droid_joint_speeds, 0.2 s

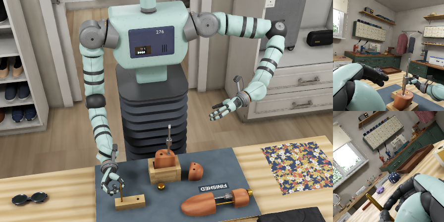R joints 7 6 -7 78 57 7 36, 555 -195 109, 77 64 -4, 64 -77 -1, 0, tips 15 30 91, 16 44 92, 6 37 60. L joints 23 86 -57 118 1 34 100, 328 202 232, -21 -85 -48, -89 37 -28, 81, tips 13 10 103, 18 -89 104, 3 -89 105. Torso joints 436. Base. Camera 1423 -168 1153, -77 13 -62, 17 98 -1

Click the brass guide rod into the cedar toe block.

[0.00, 0.00, 0.00, 0.00, 0.00, 0.00, 0.00, 1.00, 0.001, 0.007, -0.002, 0.001, -0.005, -0.001, 0.000, 0.000, -0.011, 0.00, 0.00, 0.00, 0.00, 0.00, 0.00, 0.00, 0.00, 0.000, 0.000, 0.000, 0.000, 0.000, 0.000, 0.000, 0.000, 0.000, 0.000, 0.000, 0.000, 0.00]
